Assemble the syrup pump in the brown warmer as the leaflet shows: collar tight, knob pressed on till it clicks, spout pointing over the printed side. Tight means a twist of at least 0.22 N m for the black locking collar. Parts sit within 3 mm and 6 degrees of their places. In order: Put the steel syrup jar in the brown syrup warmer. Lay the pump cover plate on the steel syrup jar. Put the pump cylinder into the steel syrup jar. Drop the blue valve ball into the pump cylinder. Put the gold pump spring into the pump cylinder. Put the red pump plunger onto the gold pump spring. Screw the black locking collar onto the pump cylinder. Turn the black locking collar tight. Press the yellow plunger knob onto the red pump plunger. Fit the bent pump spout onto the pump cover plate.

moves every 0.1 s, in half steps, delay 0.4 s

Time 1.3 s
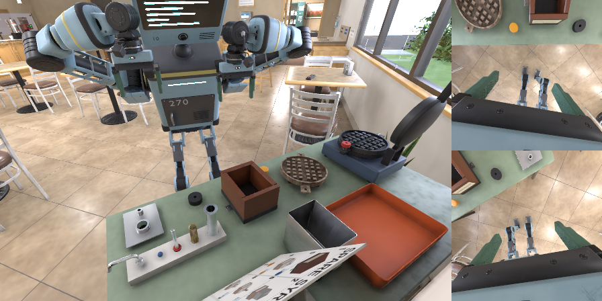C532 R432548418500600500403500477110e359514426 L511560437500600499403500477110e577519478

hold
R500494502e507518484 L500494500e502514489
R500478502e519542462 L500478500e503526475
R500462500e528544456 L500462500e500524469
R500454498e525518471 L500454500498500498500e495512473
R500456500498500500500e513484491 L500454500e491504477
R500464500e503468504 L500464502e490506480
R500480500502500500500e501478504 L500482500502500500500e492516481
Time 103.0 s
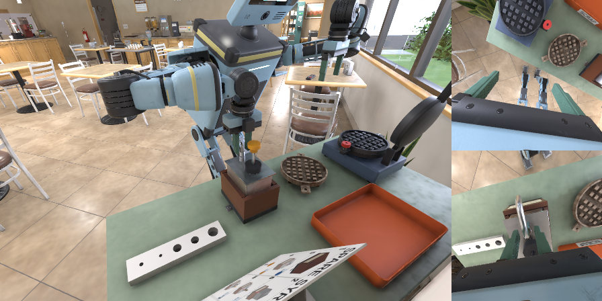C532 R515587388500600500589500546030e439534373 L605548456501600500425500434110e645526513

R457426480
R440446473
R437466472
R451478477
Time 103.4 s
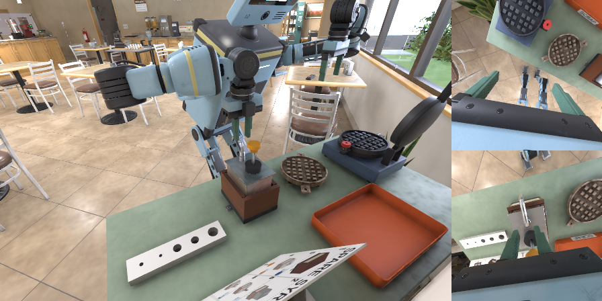C532 R514573387500600500589500546030e439529373 L605548456501600499425500434110e645526513

R471488485
R488496492
hold
R500500500
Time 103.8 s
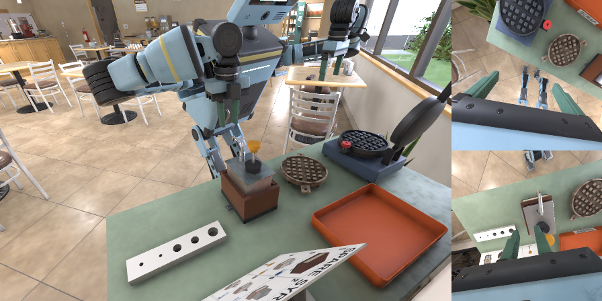C532 R501560381500600500589500546030e428529379 L605548456501600499425500434110e645526513

hold
hold
hold
hold
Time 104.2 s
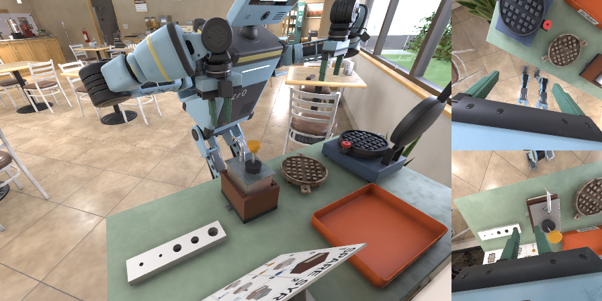C532 R499559380500600500589500546030e426530380 L605548456501600499425500434110e645526513

hold
hold
hold
hold
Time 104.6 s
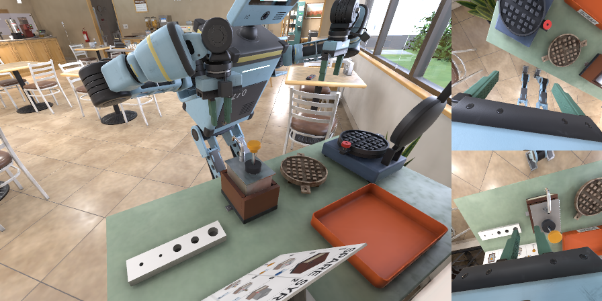C532 R499559380500600500589500546030e426530380 L605548456501600499425500434110e645526513

hold
hold
hold
hold
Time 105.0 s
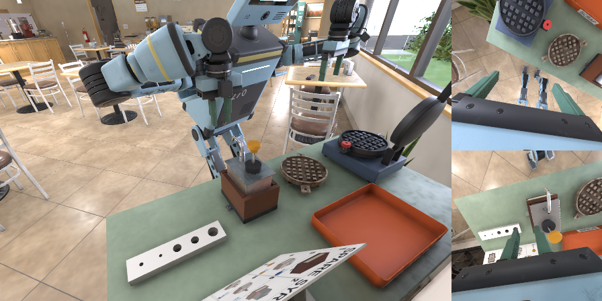C532 R499559380500600500589500546030e427530380 L605548456501600499425500434110e645526513

done
